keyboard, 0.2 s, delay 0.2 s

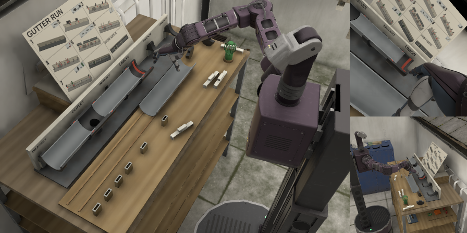R -20 992 1138, 0 100 0, -88 0 48, 81, tips 12 -16 100, 17 91 103, 3 95 103, -10 95 99, -24 92 83. Base. Camera 1116, 1 75 66, 100 -2 0

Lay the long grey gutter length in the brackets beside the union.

> d2 f19 s1
